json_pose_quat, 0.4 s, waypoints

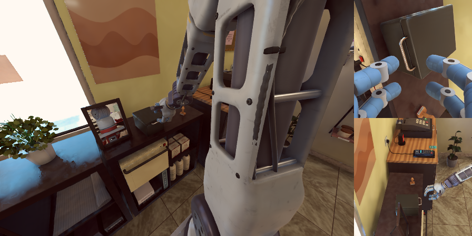R 775 -142 179, 70 1 -71, 70 -15 69, 31, tips 18 -23 147, 18 23 147, -18 23 147, -18 -23 147. Camera 282 135 519, 66 -52 -54, -62 -78 0
{"arm": {"position": [0.775, -0.142, 0.179], "rotation": [0.246, 0.701, 0.604, 0.289], "gripper": 0.031, "thumb": [0.018, -0.023, 0.147], "index": [0.018, 0.023, 0.147], "middle": [-0.018, 0.023, 0.147], "ring": [-0.018, -0.023, 0.147]}}

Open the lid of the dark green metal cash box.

{"arm": {"position": [0.783, -0.138, 0.143], "rotation": [0.252, 0.628, 0.681, 0.278], "index": [0.018, 0.024, 0.147], "middle": [-0.018, 0.024, 0.147], "ring": [-0.018, -0.024, 0.147]}}
